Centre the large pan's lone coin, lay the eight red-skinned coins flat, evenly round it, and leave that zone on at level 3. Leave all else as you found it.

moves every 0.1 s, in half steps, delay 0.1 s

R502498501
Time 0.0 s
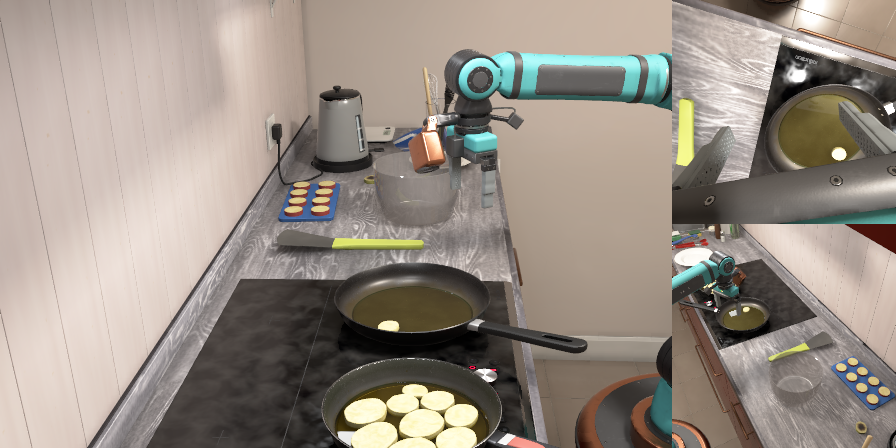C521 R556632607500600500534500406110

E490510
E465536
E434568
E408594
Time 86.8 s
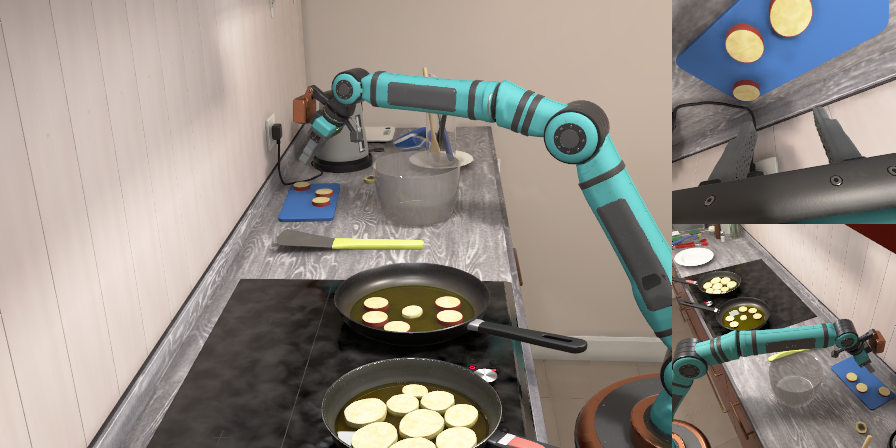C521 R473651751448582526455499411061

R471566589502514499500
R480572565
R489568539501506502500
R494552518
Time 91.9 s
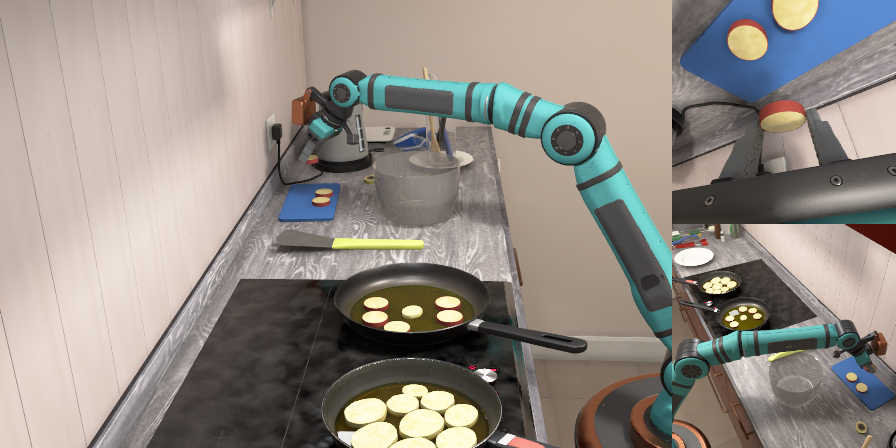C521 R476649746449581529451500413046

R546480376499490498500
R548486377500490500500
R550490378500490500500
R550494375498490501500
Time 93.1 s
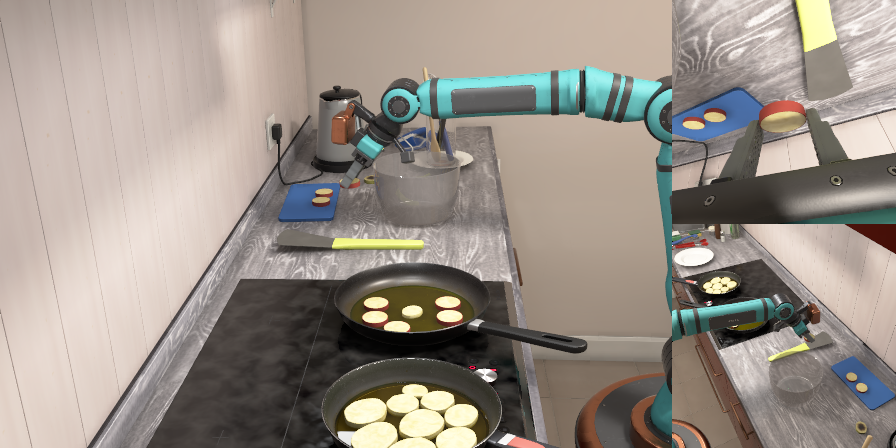C521 R501646679446582518468501405046

R546498376498488501500
R549496377499490498500
R548498376499490498500
R548498376499490498500
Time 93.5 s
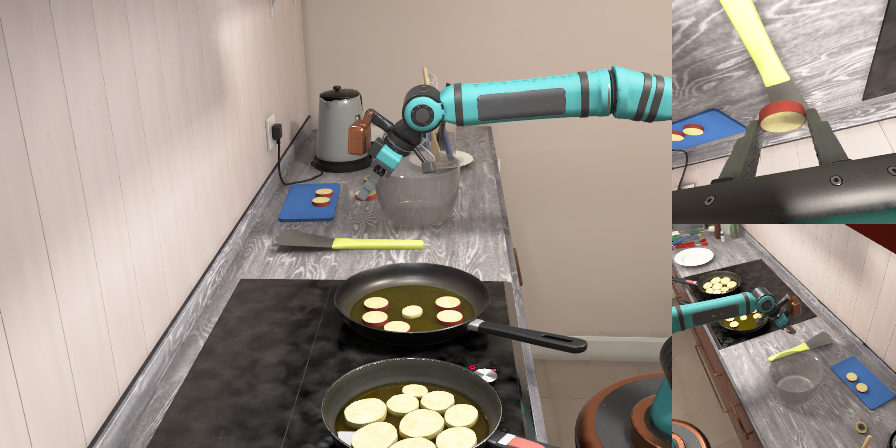C521 R509646656445582514475500403046

R548500377498488500500
R548502378498488500500
R548504377498490498500
R548510377500492498500
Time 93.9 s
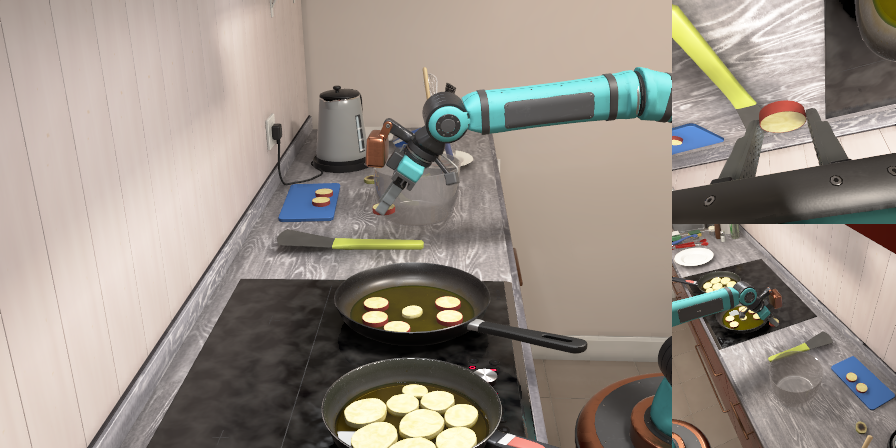C521 R517647634444582510482500402046

R547518378500492498500
R547528381500490500500
R545538386498492500500
R540554395498492500500
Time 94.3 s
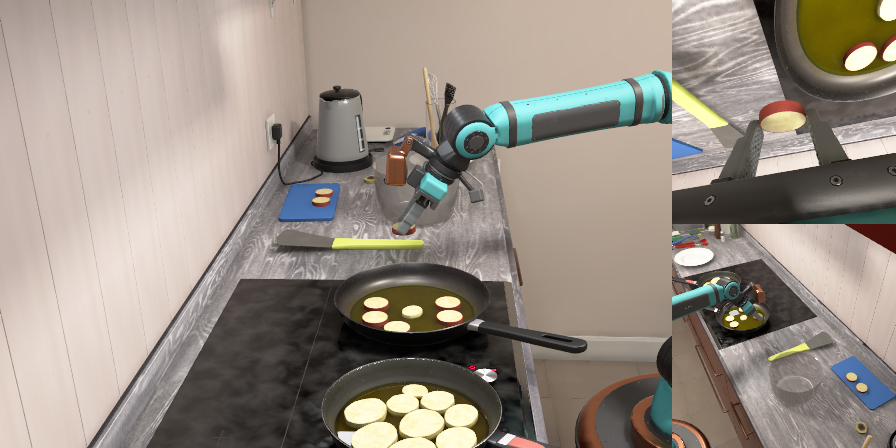C521 R524650614444583508486501401046

R535568409498494498500
R527574434
R518570460
R508554481498498500500
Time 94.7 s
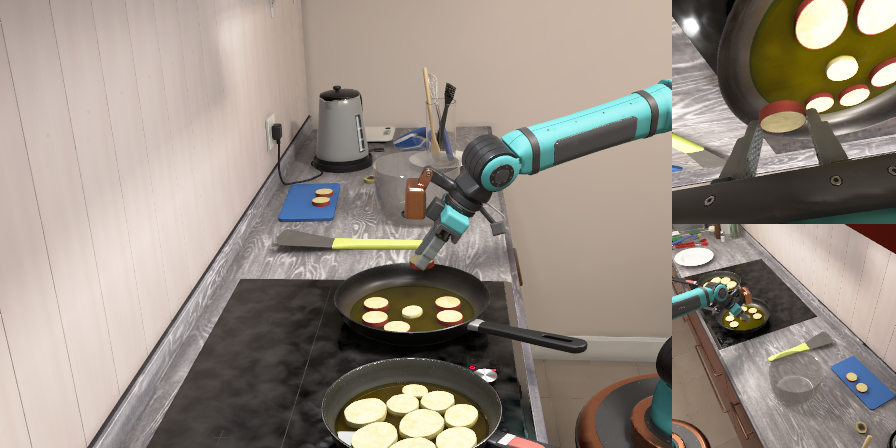C521 R531662597444583506490500401046

R505534491
R502516500
hold
hold
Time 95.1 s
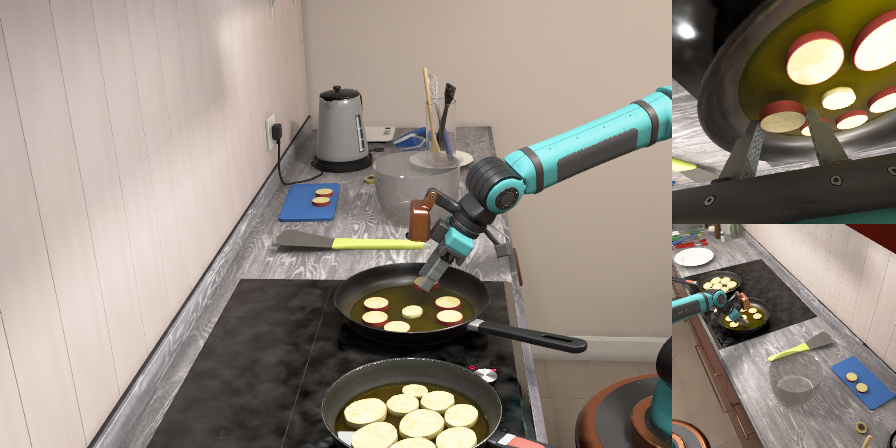C521 R532670595444583505491500400046

R502498500
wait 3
R502498502
hold
R500498502
hold
hold
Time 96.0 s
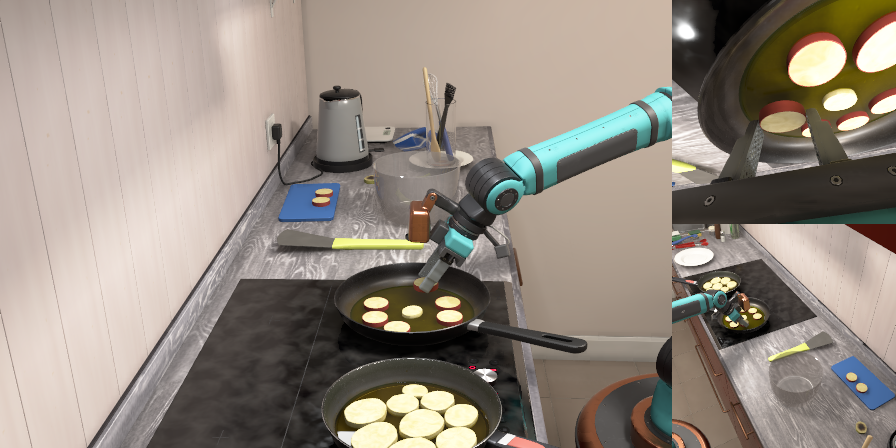C521 R531670595444583505491500400046

hold
R504506502
R504518502
R504526502
R502528500
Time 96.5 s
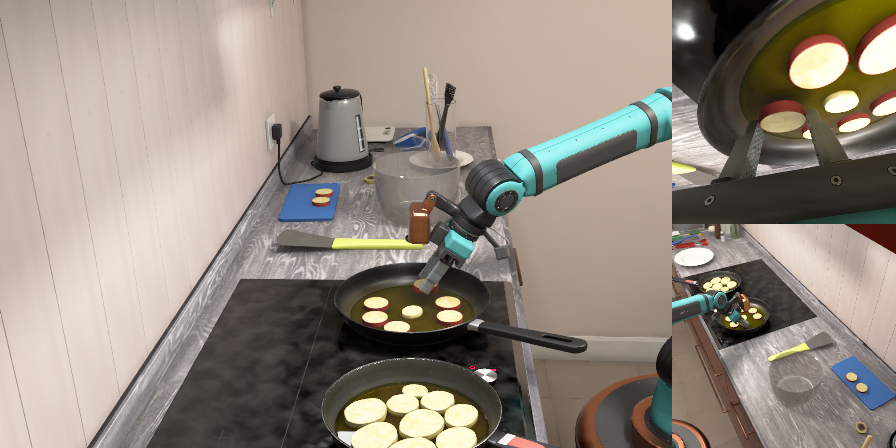C521 R532672595444583505491500400046

R502522500
R502514500
hold
hold
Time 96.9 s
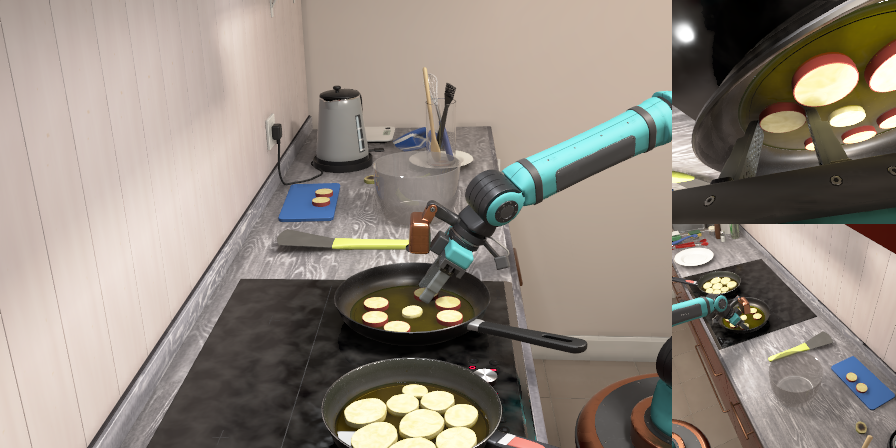C521 R532676595444583505491500400047

hold
R502502500500500500510
hold
hold
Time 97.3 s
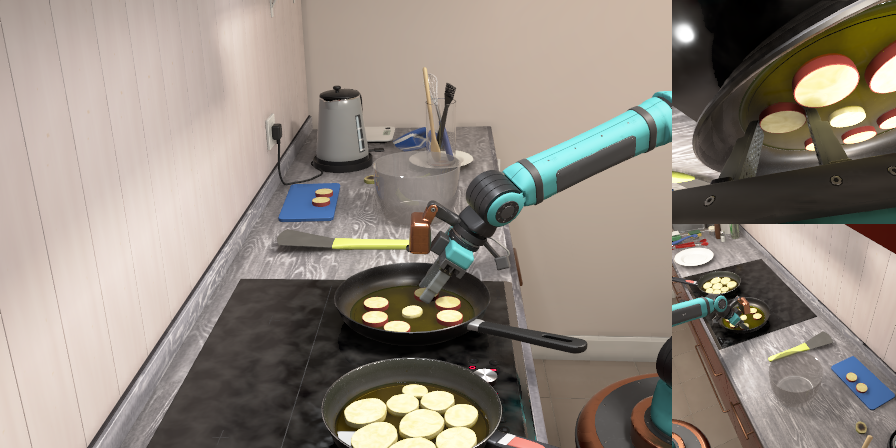C521 R532676595444583505491500400056

hold
hold
hold
R500484502
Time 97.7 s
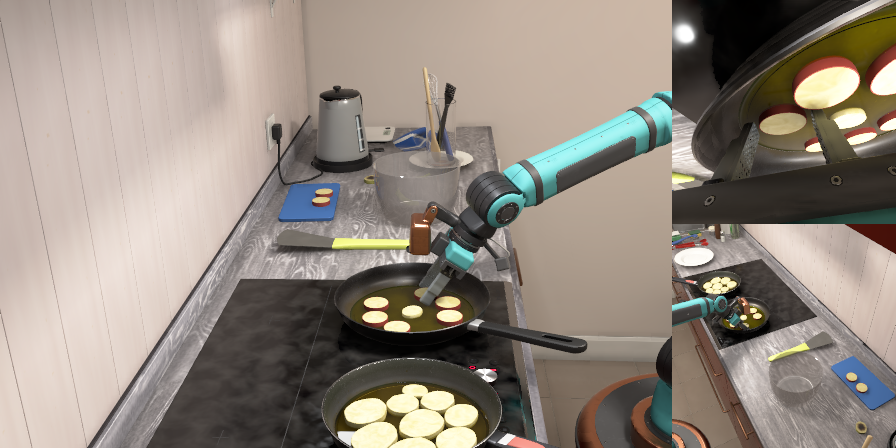C521 R532676595444583505491500400056

R500468504
R497438514500502500500
R492414527500504500500
R485400550500510500500
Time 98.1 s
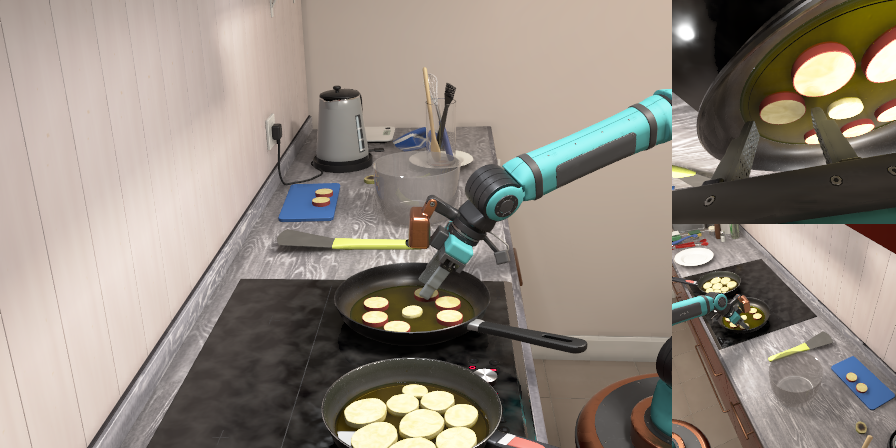C521 R531672596444583505490500400056

R475400571500516500500
R469412592500522500500
R463428607502524502504
R460444617502526502500
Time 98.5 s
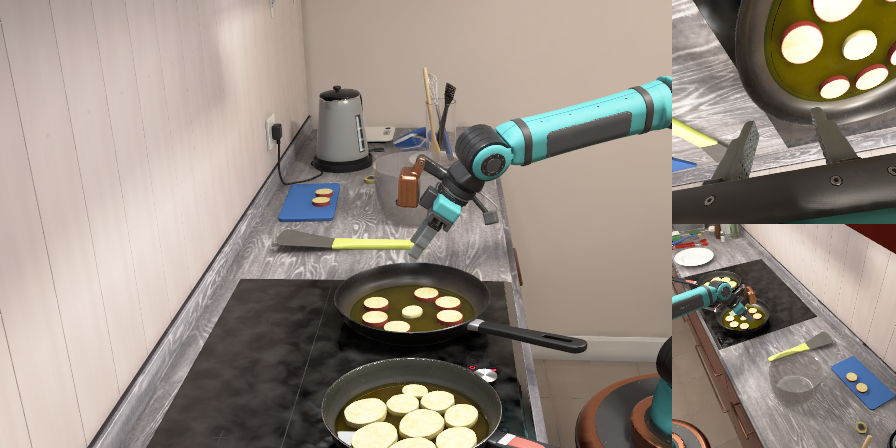C521 R526653610445583511480499402058

R458456622502528502500
R457468625500530500500
R456476627501532502500
R456482629503534501500
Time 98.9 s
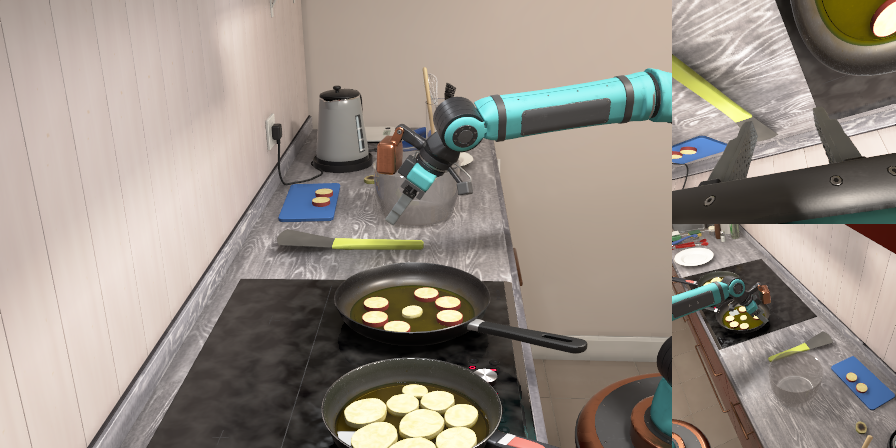C521 R519646629447583519466500406060

R456486627503534501500
R456490628503534501500
R456492627501534502500
R456492629501534502500
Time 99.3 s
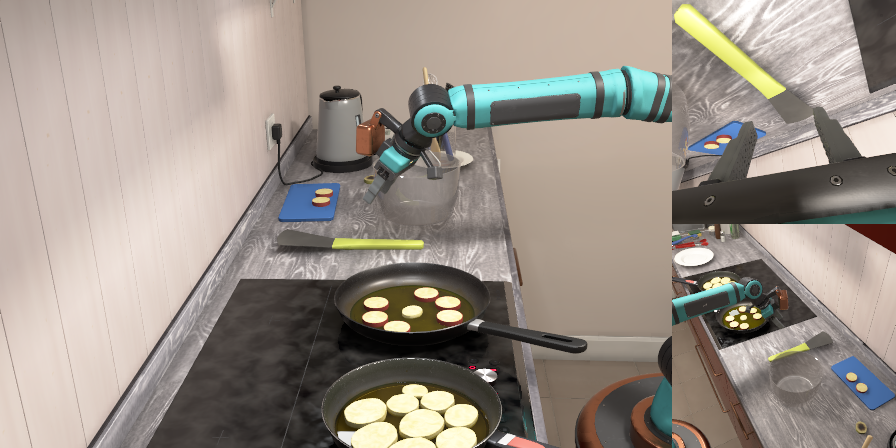C521 R511643652452583529447500415060

R456492629503536500500
R456492629503536500500
R456494626503536500500
R456494627501534501500
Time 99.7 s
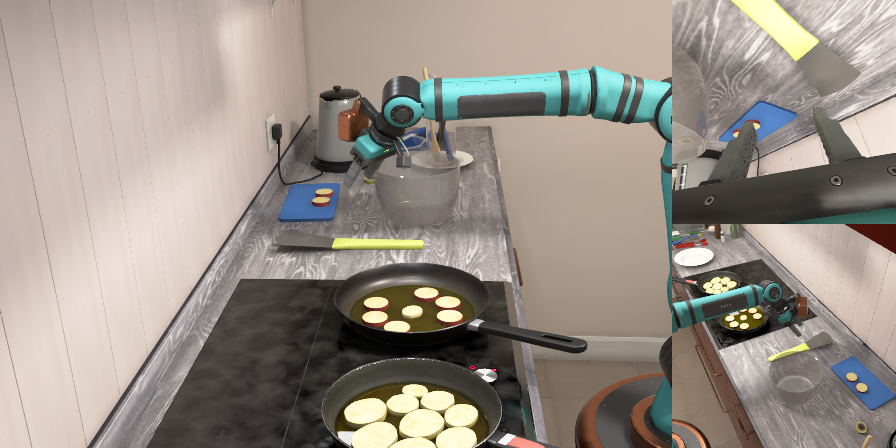C521 R503642676460583539430500429060

R458496627501532501500
R457500625502532501500
R457506625503532500500
R459514624504530501500
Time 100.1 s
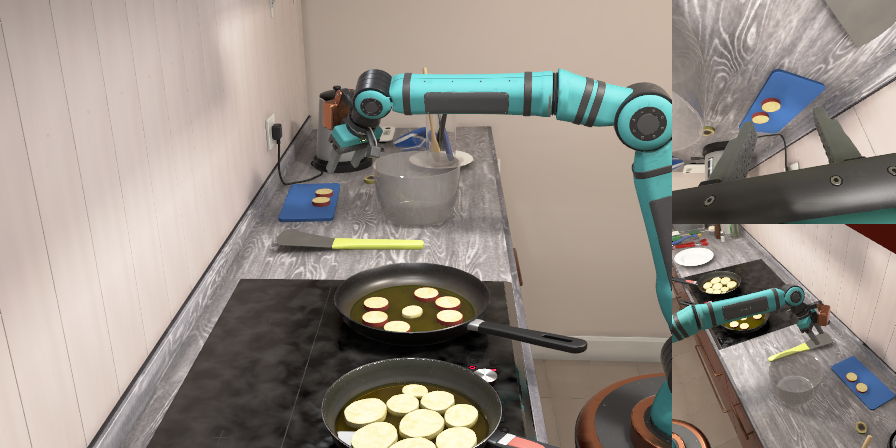C521 R495642699468583547417499445060

R458526622503528502500
R463538616502528501500
R464554607502526501500
R469574593502522501500
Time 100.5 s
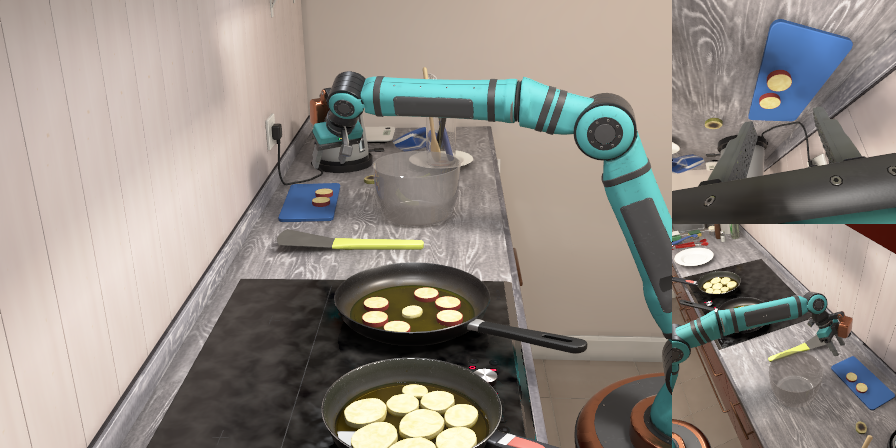C521 R487646721477582552408500461060

R476586576502520501500
R485586550502514501500
R492578527
R499558510
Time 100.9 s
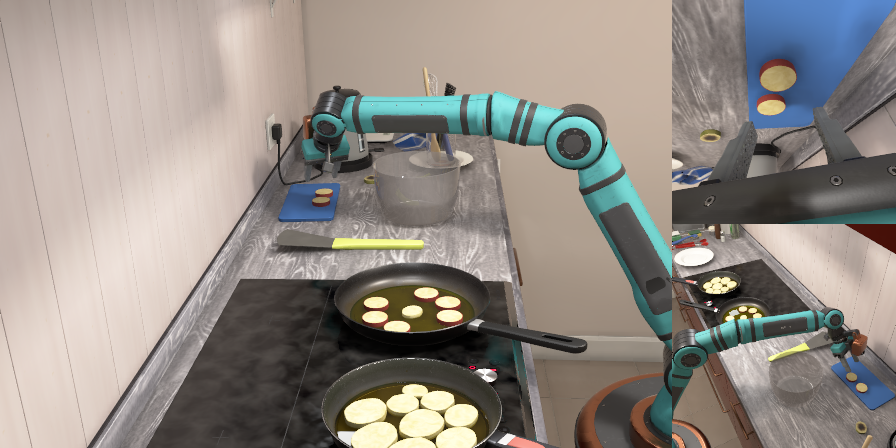C521 R481661736484582555404500473060

R501536502500502500500
R502516501
hold
hold
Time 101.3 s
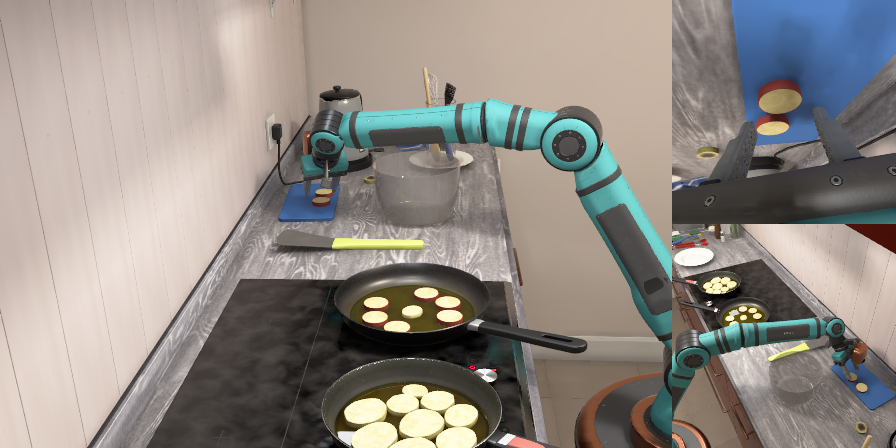C521 R481670738486582556403500475060

hold
hold
hold
R503496497
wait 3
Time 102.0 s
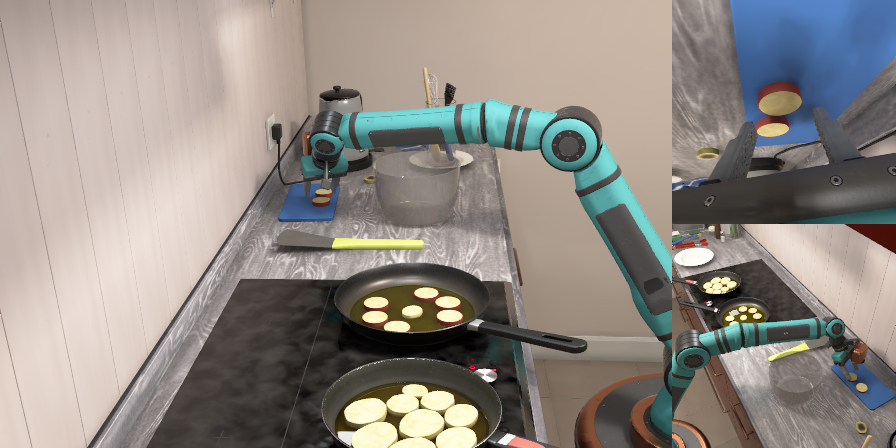C521 R481670738486582556403500475060

R502504499
R502512499
R502520499
R502522499
R504518499
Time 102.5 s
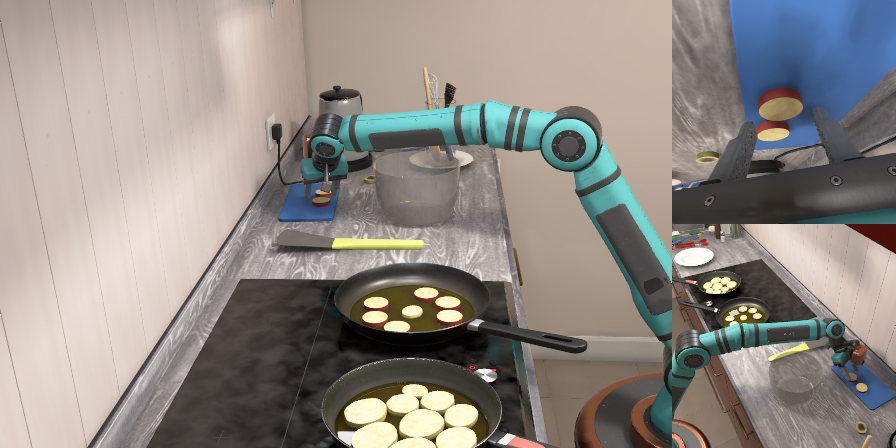C521 R481673738486582556403500475060

R502510499
R502504499
hold
R502498499500500500497
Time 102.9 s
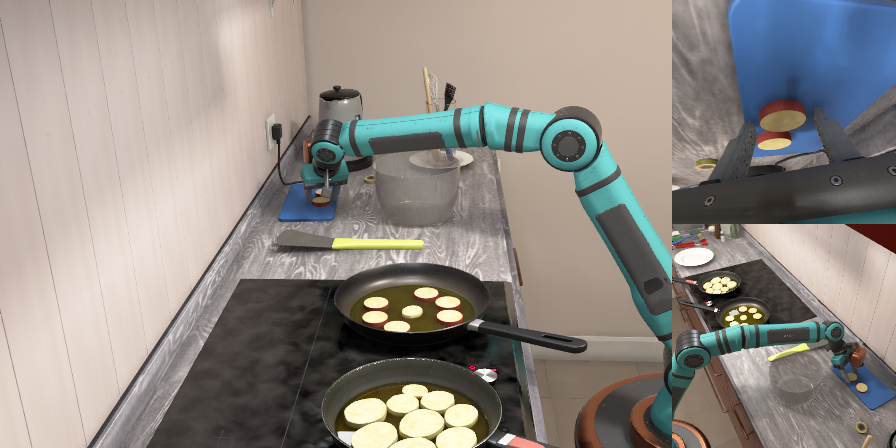C521 R481676738486582556403500475060

R502496499500500500496
hold
R502496501500500500497
hold
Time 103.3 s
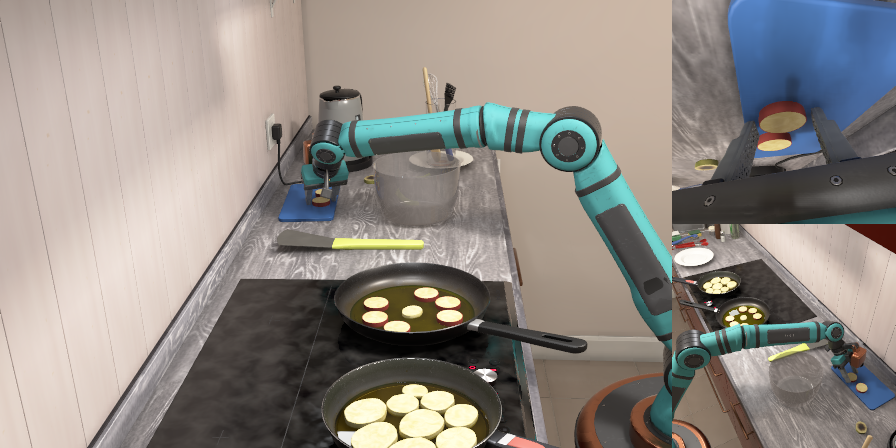C521 R481676737486582556403500475056

R504496499500500500497
hold
R502496499502500501497
hold
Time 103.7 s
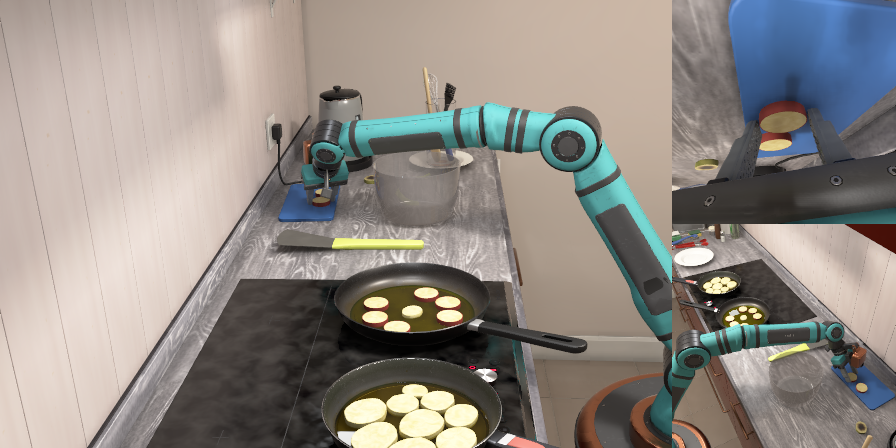C521 R481676738486582556403500475048

R502496499500500500497
R502496499
hold
hold
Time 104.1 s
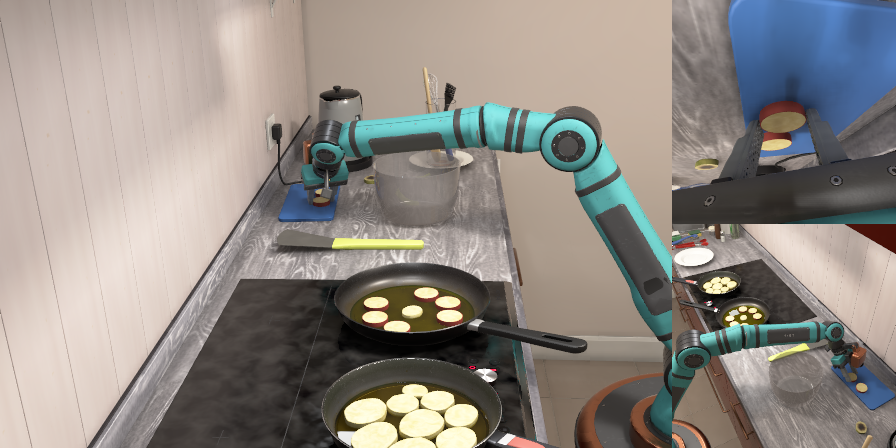C521 R481676738486582556403500475046

hold
R502484499
R503466495
R508436486499498502500
R511412472499494502500
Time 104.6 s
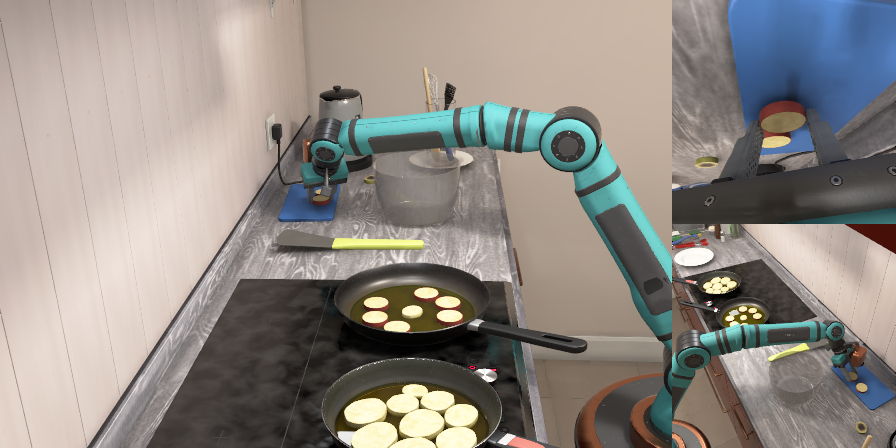C521 R481673737486582556403500475046

R518400447500486500500
R523404423500480500500
R528418400500476500500
R531432388500474500500
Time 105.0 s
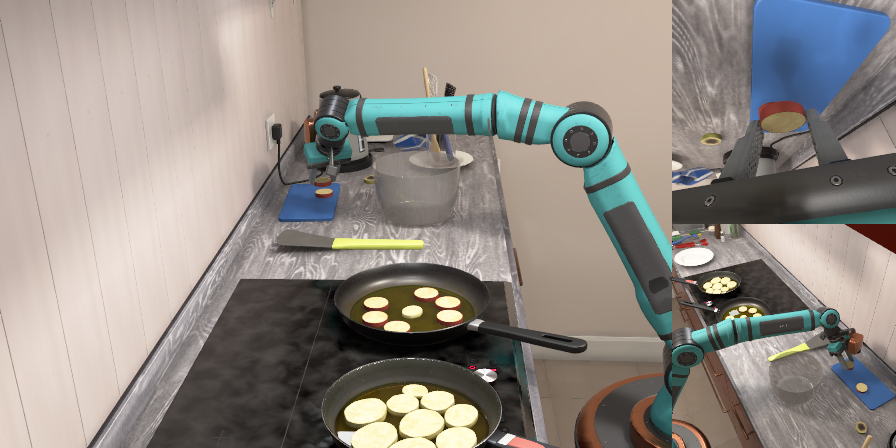C521 R483658729482582554405500468046

R533452380500470500500
R534464375500468500500
R536474371500466500500
R538482370497466501500
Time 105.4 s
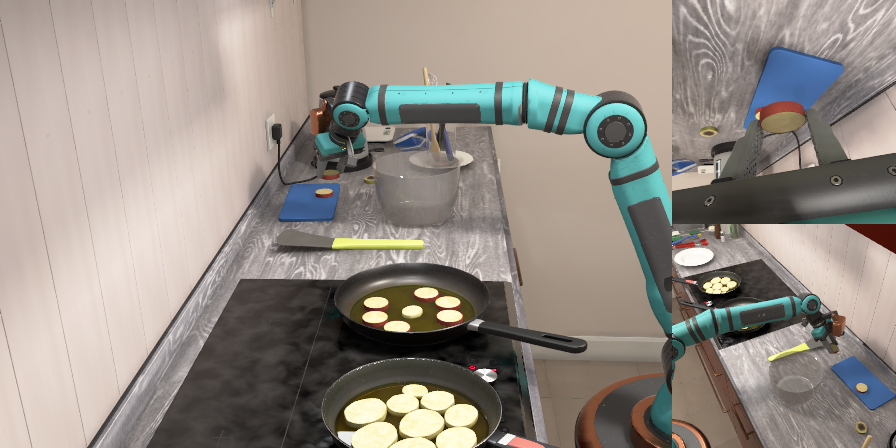C521 R489649708472582551413500452046

R537488370497464501500
R538492370498462499500
R537496369498460499500
R538498368499460499500
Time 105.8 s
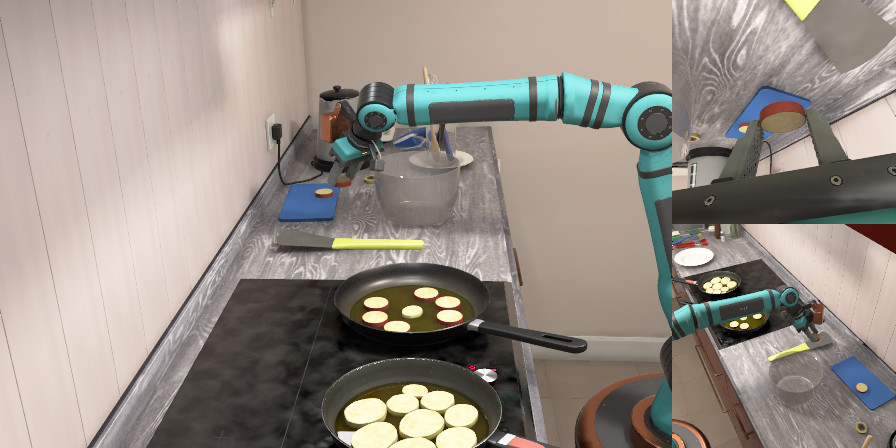C521 R495646685462582543425500433046

R537498366499460501500
R536498368498460501500
R537498367497458500500
R537498367499458498500
